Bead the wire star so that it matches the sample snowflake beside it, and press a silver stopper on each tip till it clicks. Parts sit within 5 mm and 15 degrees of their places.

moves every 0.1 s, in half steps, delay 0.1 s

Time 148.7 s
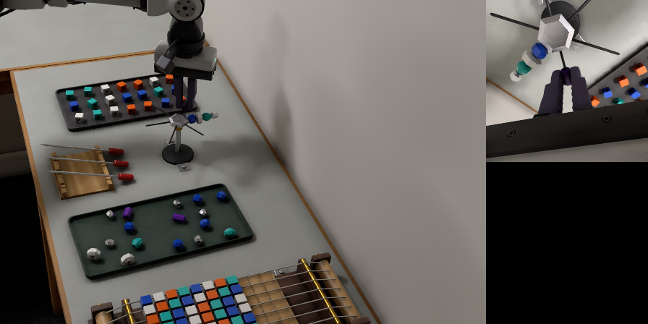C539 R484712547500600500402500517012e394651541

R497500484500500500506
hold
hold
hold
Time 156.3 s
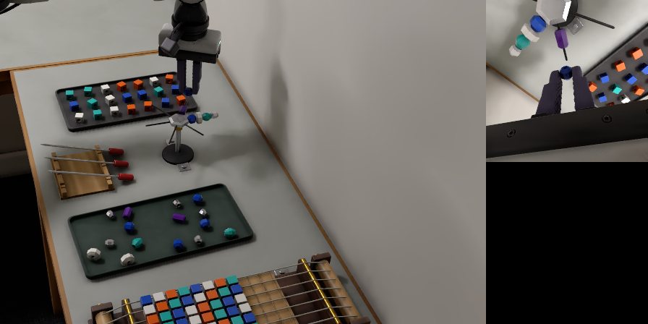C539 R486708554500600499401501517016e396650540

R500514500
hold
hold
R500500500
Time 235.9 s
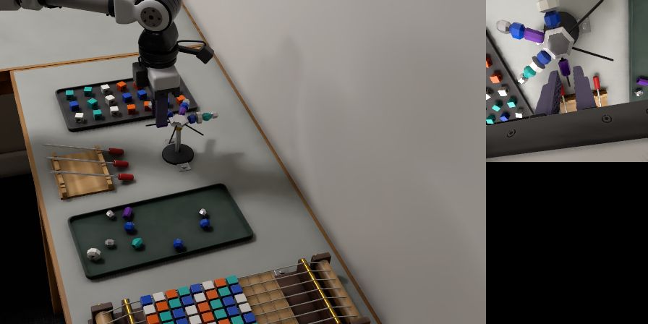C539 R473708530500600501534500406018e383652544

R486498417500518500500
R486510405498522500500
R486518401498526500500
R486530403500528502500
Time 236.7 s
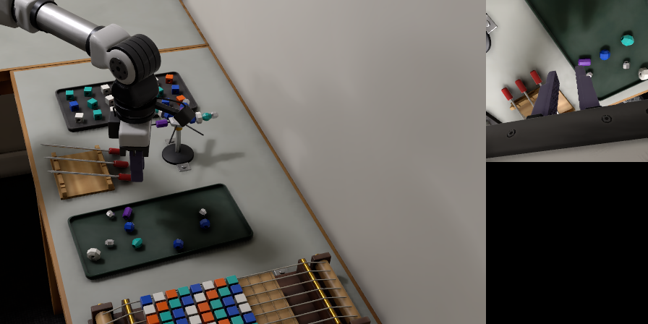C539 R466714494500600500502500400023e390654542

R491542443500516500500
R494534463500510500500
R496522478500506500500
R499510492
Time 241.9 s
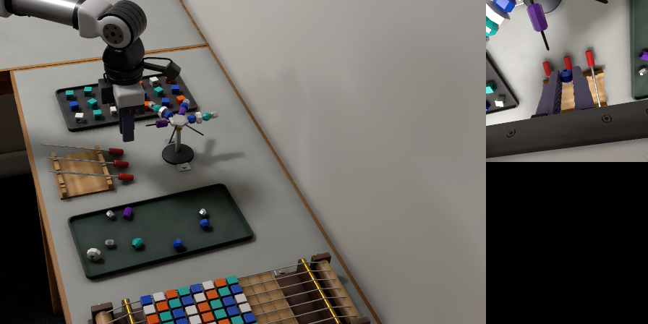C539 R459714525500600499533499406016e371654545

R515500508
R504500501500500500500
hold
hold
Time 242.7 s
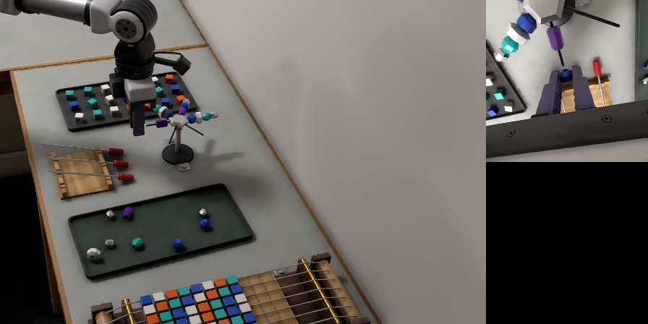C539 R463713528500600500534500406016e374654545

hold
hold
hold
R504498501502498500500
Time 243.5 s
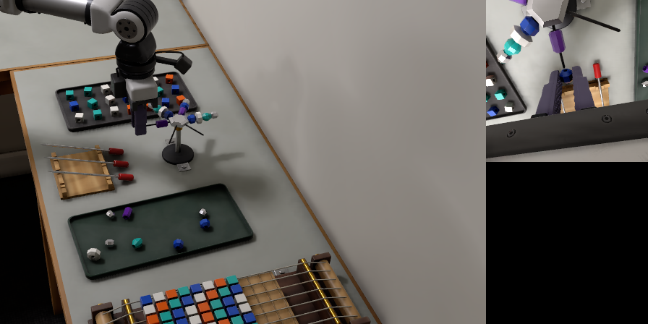C539 R464713528501600501535500406016e375654545

R511500504
R515500506
R519500507
R521500507
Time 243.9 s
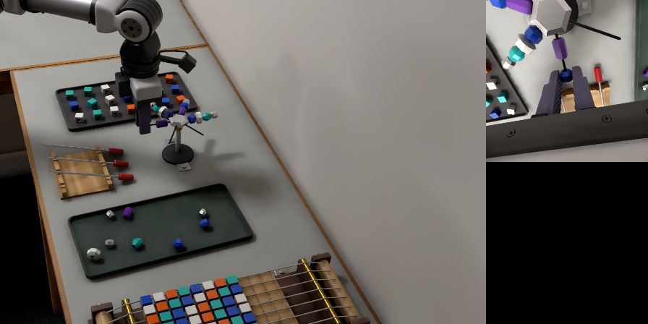C539 R466713529501600501535500406016e377654545

R519500507500500500510
R513500504500500500507
hold
R500500502
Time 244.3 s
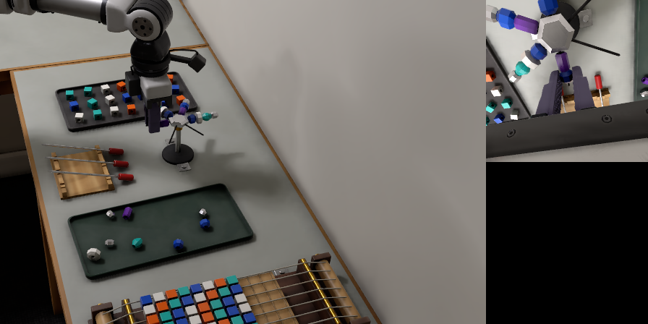C539 R470713530501600501535500406016e381654544

hold
hold
hold
hold
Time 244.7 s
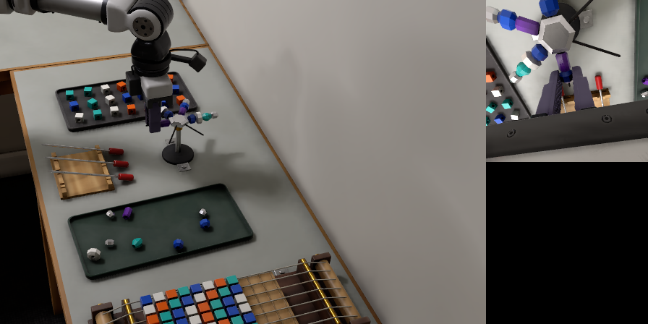C539 R470713531501600501535500406020e381654544

hold
hold
hold
hold
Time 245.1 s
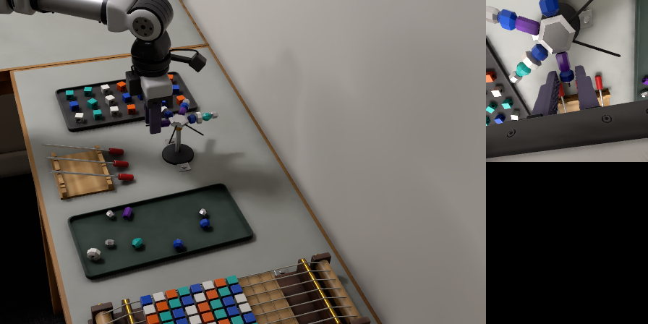C539 R470713531501600501535500406023e380654544

R498482498
R493466493
R488464478e490492502
R485470460500504500496
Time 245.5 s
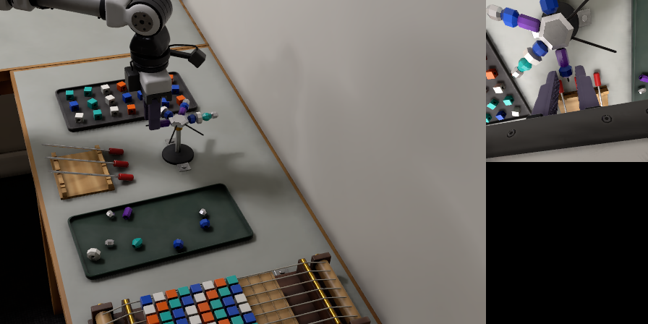C539 R469710530501600501535500406023e380652544

R484486430500508500500
R482502404500510500500
R480516394498514500500
R480524394498516500500
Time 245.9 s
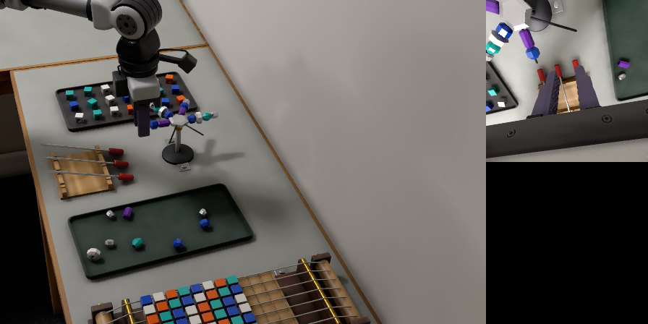C539 R466706516501600501530501405019e380651544

R480532394498516500500
R480538394498516502500
R481540396498516502500
R481538400500514500500
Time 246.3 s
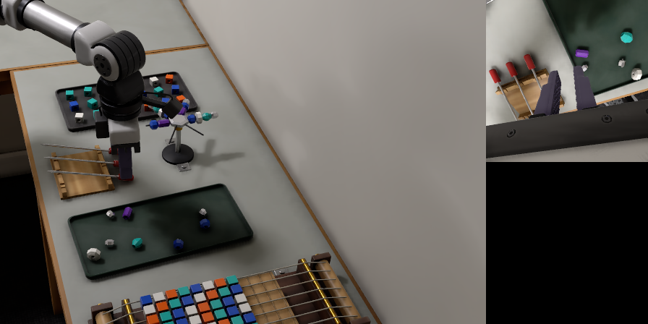C539 R461713492501600500519500402019e386654543

R483538410500512500500
R486540425498510500500
R492534451498506500500
R495524472500504500500
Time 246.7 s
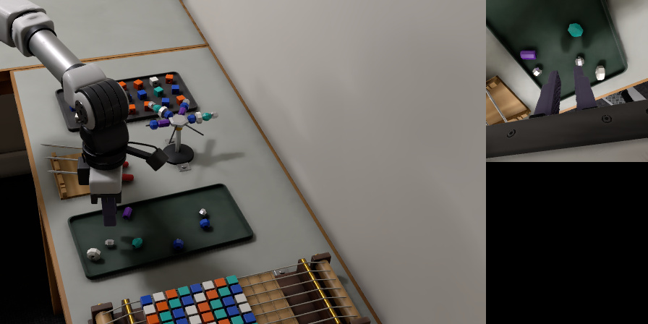C539 R457721473500600500509500400019e396658540

R498512490
R500504498
hold
hold
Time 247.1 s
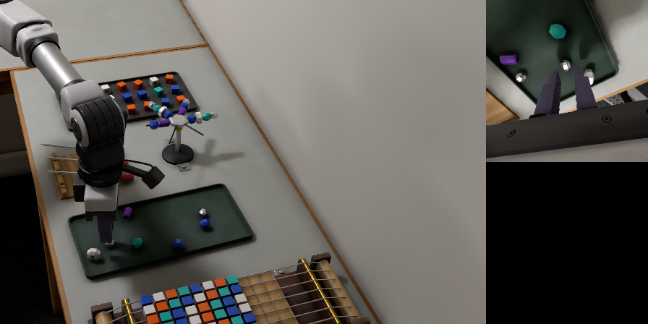C539 R456725469500600500507500400019e399660539

hold
hold
hold
hold
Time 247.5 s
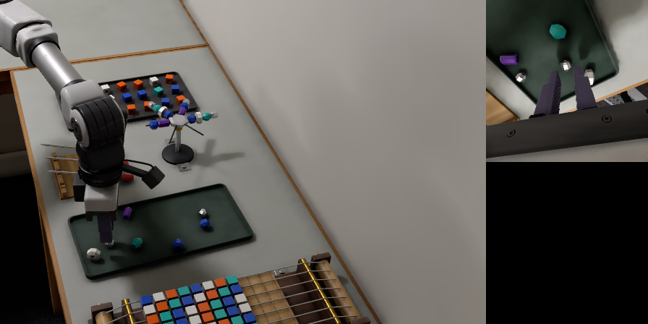C539 R456725470500600500507500400019e399660539

hold
hold
hold
hold
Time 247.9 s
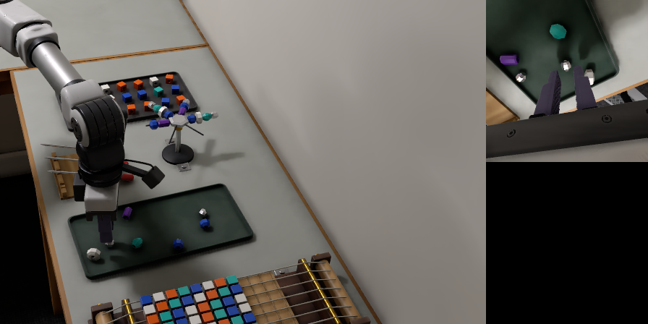C539 R456725470500600500507500400019e399660539

hold
hold
hold
R500512500
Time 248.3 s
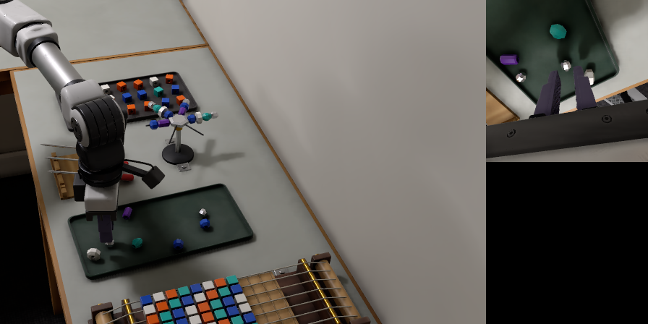C539 R456725470500600500507500400019e399660539

R500524502498498502500
R500526502
R500522500500500500500
R500516498
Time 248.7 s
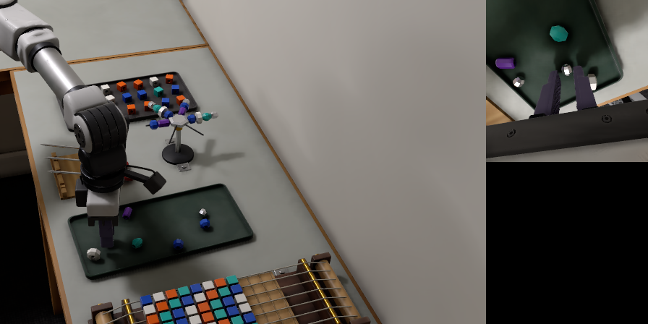C539 R456729470499600499508499400019e399662539

R500510500
hold
R500500500
R500500500500500500481
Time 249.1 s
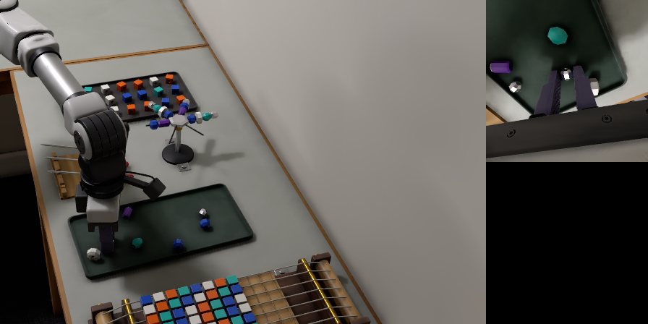C539 R456731470500600500508500400019e399663539

R500500500
hold
hold
hold
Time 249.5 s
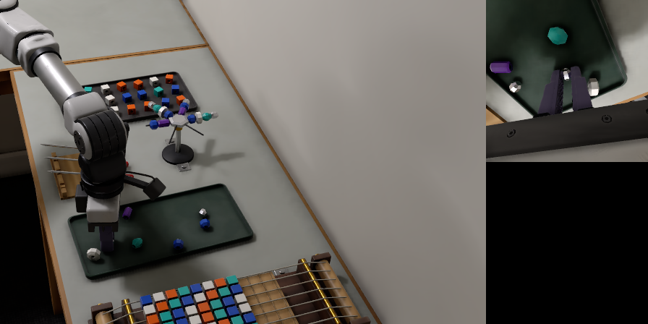C539 R456731470500600500508500400012e399663539

hold
hold
hold
R500484500
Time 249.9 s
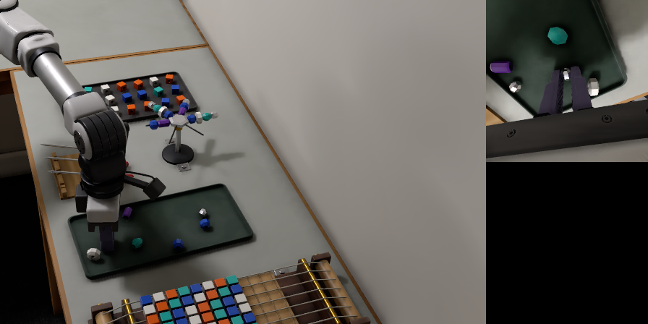C539 R456731470500600500508500400012e399663539

R500466502
R500452514
R497448531500498500500
R498460561500492500500
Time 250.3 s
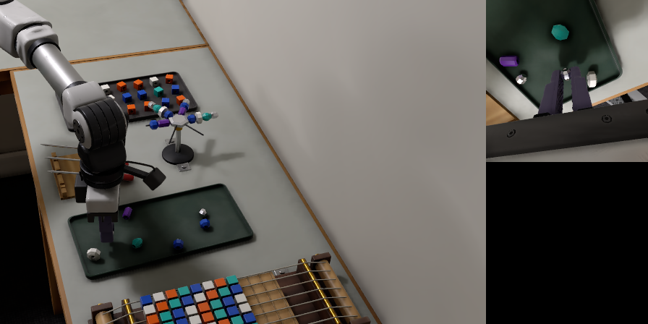C539 R456725471500600500508500400012e398660540

R499476589500488500500
R499482606500484500500e426492516
R498484608500484500500
R497486606502484500500
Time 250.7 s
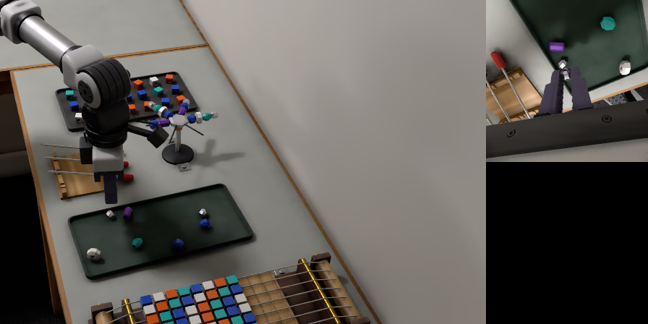C539 R456718488500600499516499401012e385655543

R498486608502482500500
R498484608500484502500
R499484604500486502500
R515488589502490500500
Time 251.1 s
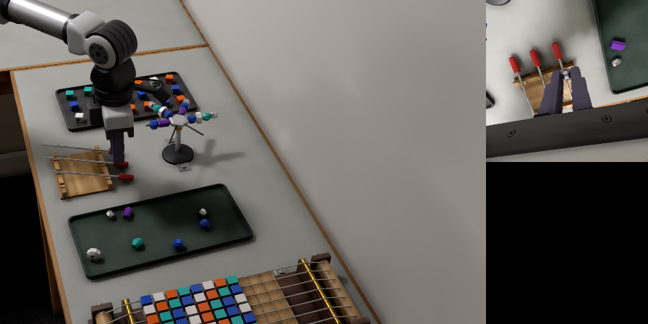C539 R456715512500600499529499404012e372653545

R530492568502494500500
R533496541
R528500520
R515500506
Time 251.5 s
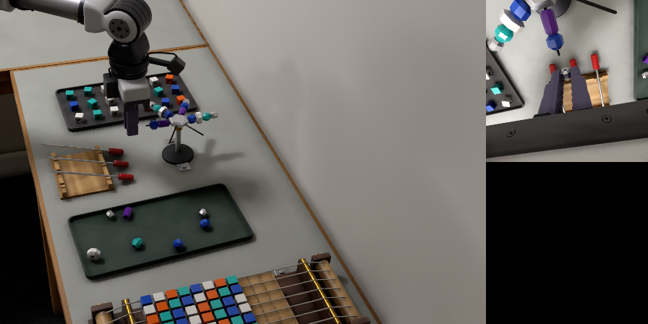C539 R461713527499600500534500406012e373651545

hold
hold
hold
hold
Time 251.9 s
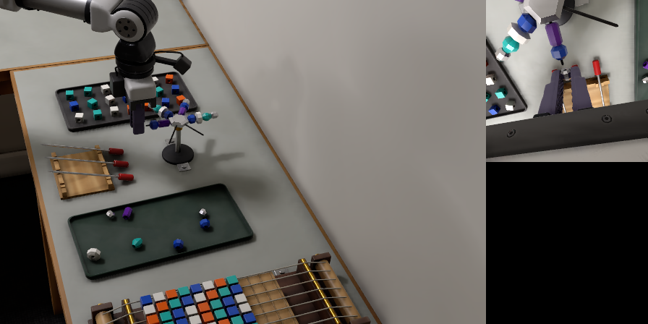C539 R463713528500600500533500406012e375651545

hold
hold
hold
R505500503500498498500
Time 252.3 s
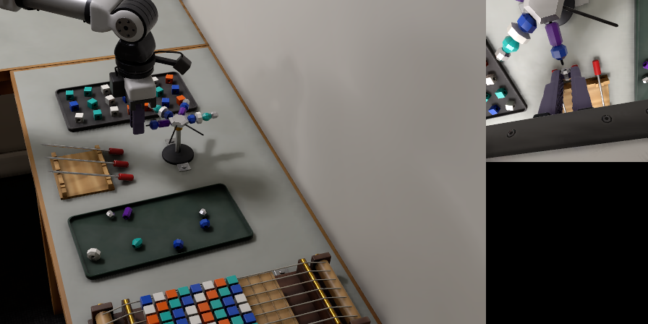C539 R463713528500600500533500406012e375651545

R507500505499496496500
R511500506
R515500506
R515500506e516504499
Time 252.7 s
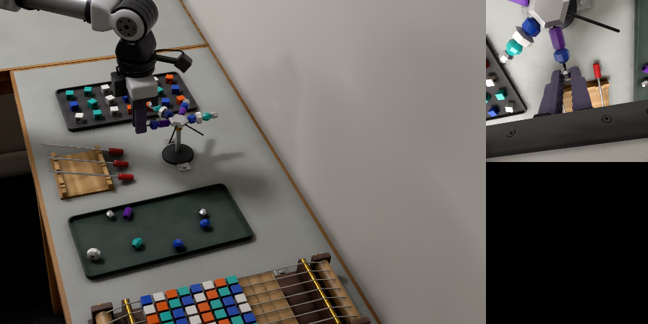C539 R464713529501600500535499406012e375652545

R515500506e514504498
R513500506e512502500
R515500508e510502498
R517500507e506500501
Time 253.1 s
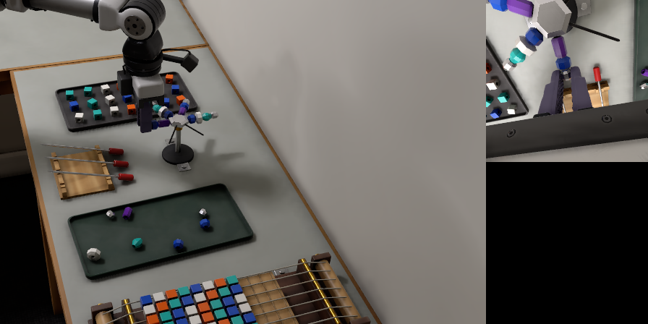C539 R466713529499600499535499406012e378652545

R515500508e504500499
R507500503e496500501
R500500500e490500500
R498500498e490500504
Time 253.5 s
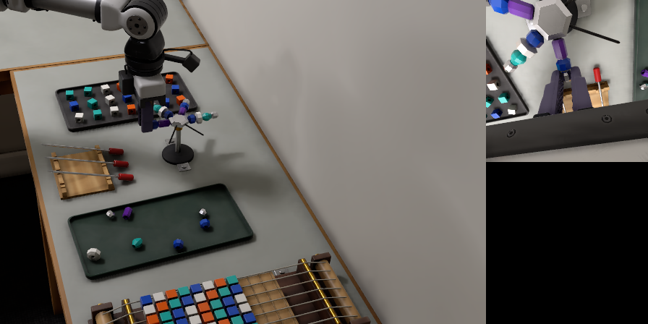C539 R467713529500600499535499406012e378652545

R496500499e492500503
R496500499e496500501
Re498500500
hold
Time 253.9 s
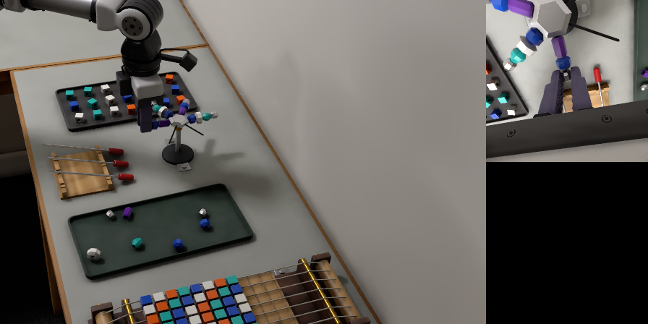C539 R466713529501600500535499406012e376652545

hold
hold
hold
hold
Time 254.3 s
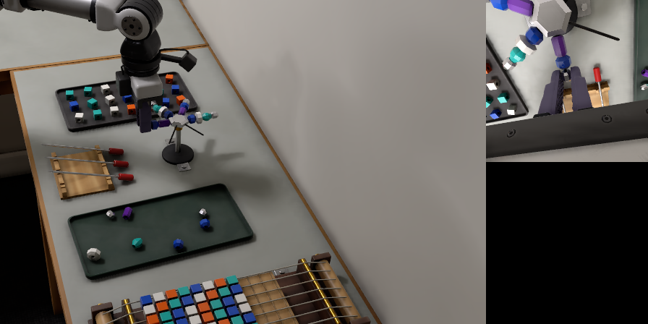C539 R466713529501600500535499406012e376652545

R498500498
R496500499
R500500502
R507500503500500500510
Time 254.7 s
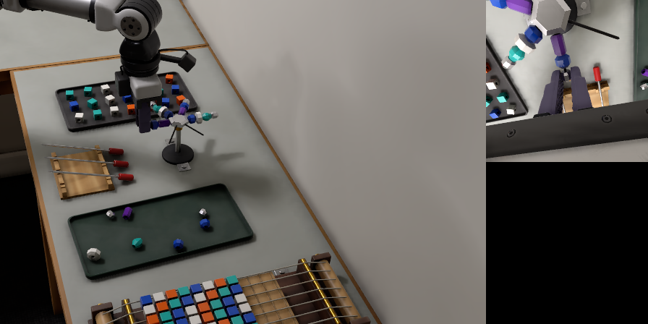C539 R466713529501600500535499406012e376652545

R507500503500500500506
hold
hold
hold
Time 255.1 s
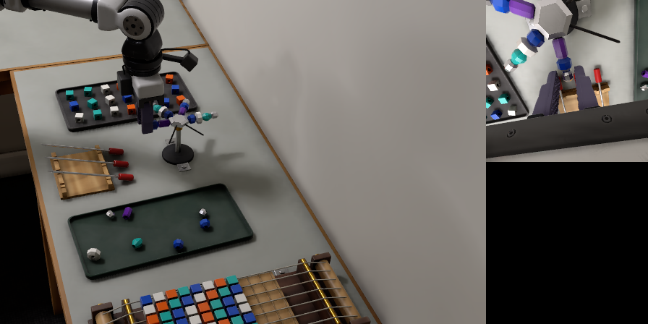C539 R467713529501600500535499406022e377652545

hold
R498500498
R491500495
R483500493500500502500
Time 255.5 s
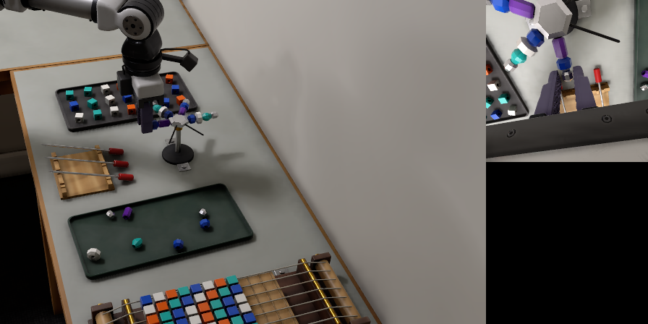C539 R466713529501600500535499406018e377652545

R479500493
R483500493
R489500496
hold
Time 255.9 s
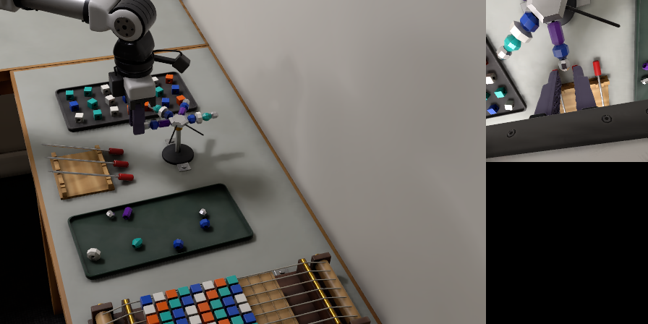C539 R462713528501600500535500406018e374652545

hold
R500500500500500500482
hold
hold
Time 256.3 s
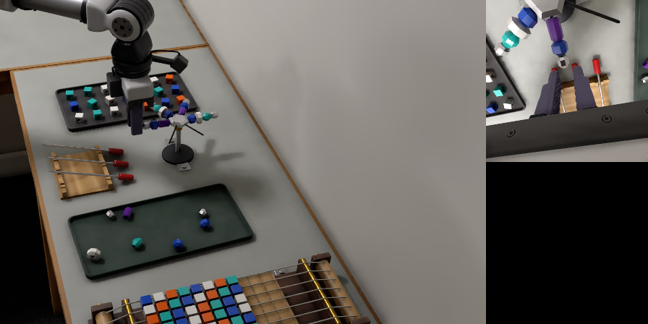C539 R462713528501600500535500406018e373652545

hold
hold
hold
R502500500
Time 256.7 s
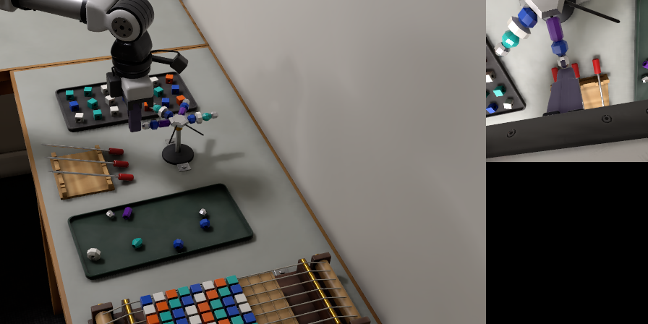C539 R462713528501600500535500406000e373652545

R504500501
R509500503
R511500504
R513500506
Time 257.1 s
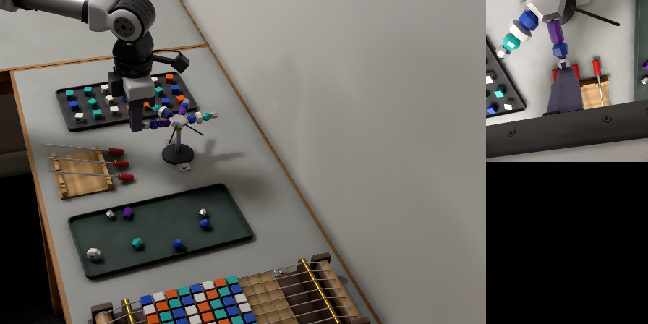C539 R463713528501600500535500406000e374652545

R517500507
R522500511
hold
hold
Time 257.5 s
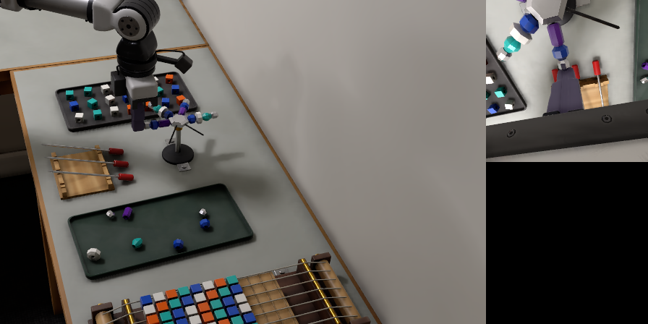C539 R463712528498600499535500406000e376652545

R513502506
R505502503
R500502502
R498500500501500496518
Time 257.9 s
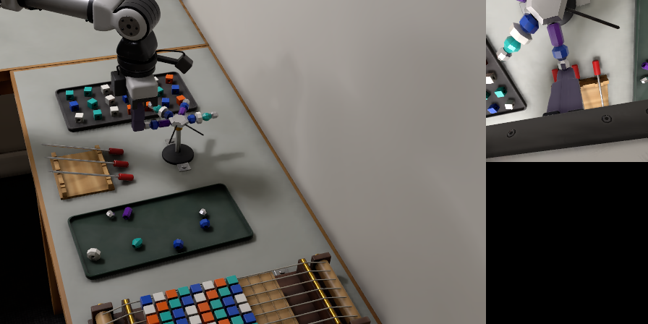C539 R463713528499600499535500406000e375652545

R498500500
hold
hold
hold
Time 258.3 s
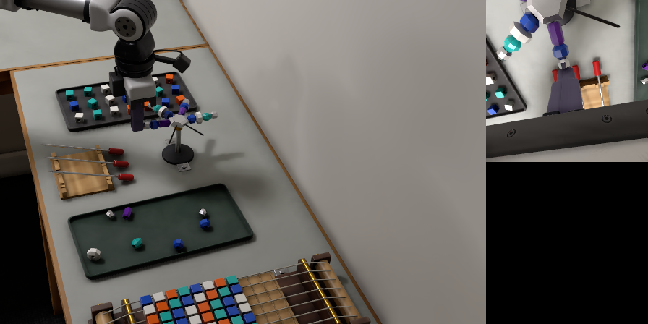C539 R463713528500600500535500406000e374652545

hold
hold
hold
hold
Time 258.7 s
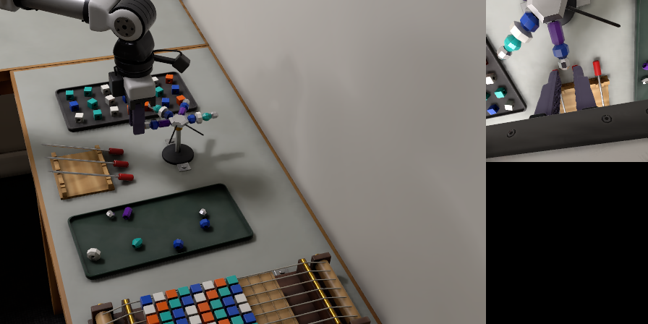C539 R463713528501600500535500406018e374652545

R509500503
R517500505
R517500505
R513500504
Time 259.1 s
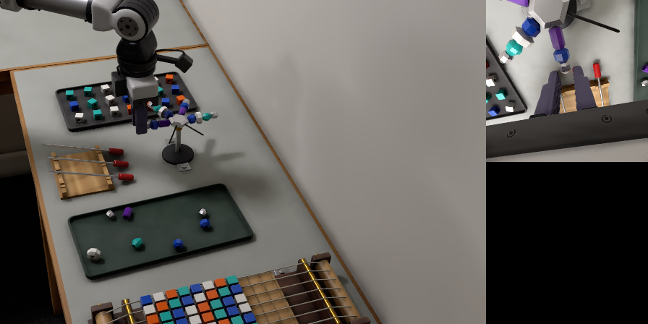C539 R465713529501600500535500406018e376652545

R507500503
hold
hold
R500500500500500500482
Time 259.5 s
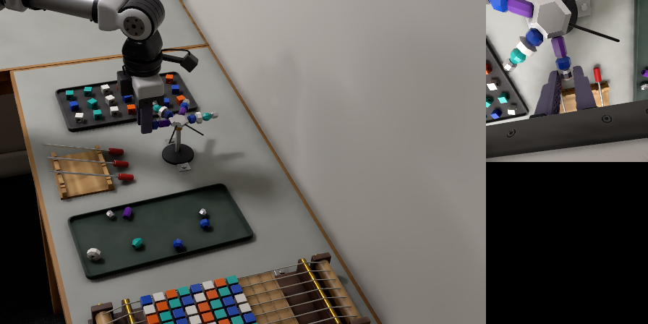C539 R466713529500600500535500406018e377652545

hold
hold
hold
hold
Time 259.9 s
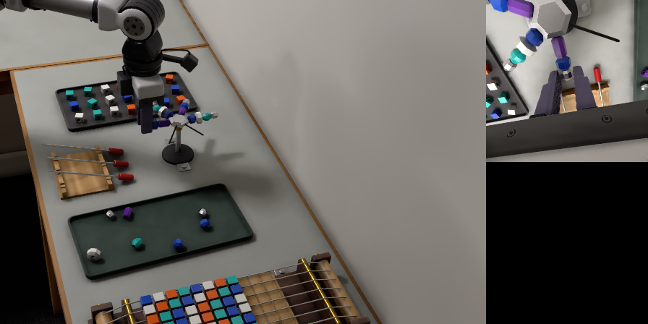C539 R466713529500600500535500406018e377652545

hold
R498500500
R496500499
hold
